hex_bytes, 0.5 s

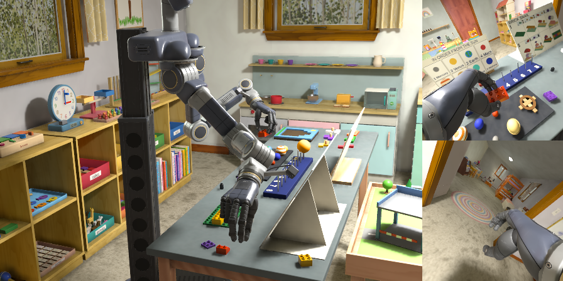R 59 533 1067, -14 91 -38, -37 -41 -84, 46, tips 15 16 124, 24 78 126, 7 77 125, -10 40 66, -22 39 60. L 218 535 2066, -6 91 -40, -81 19 55, 26, tips 16 -26 124, 24 -67 125, 6 -66 125, -10 -43 56, -22 -42 51. Base. Camera 1444, -1 27 96, 100 3 0

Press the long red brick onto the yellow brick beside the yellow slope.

80080080080080080083A800800800800800800800800800800800800800800800800800800800800800E1980080080080080080080080080080080080080080080073C47C8E5
